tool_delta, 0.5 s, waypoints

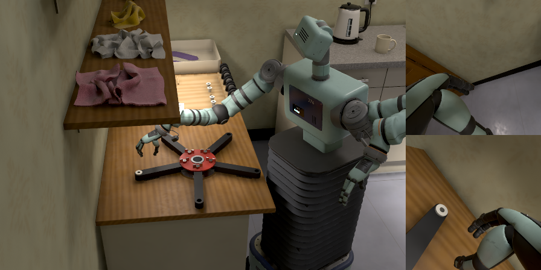R -229 1039 1496, -12 99 6, -98 -11 -17, 42, tips 13 12 104, 20 67 105, 5 67 105. L 428 811 965, 0 100 0, 75 0 66, 81, tips 13 10 103, 18 -89 104, 3 -90 105. Base. Camera 1123, 0 54 84, 100 0 0

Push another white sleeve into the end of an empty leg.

R341391501503504482501t500500500i500500500m500500500 L500500500500500500500t500500500i500500500m500500500 B500500500
